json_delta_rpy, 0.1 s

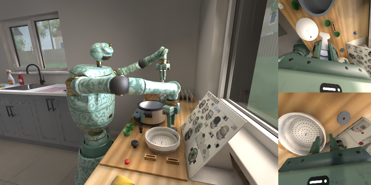R 624 -154 98, 0 0 -100, 50 87 0, 30. L 549 221 315, 1 1 -100, 80 -59 1, 21. Base. Camera 615 -840 457, -24 94 -24, 97 24 -3

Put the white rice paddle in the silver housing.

{"left": {"position": {"x": -21.2, "y": -6.7, "z": 3.0}, "rotation": {"roll": -0.1, "pitch": -0.1, "yaw": 9.0}, "grip": 0.08}}
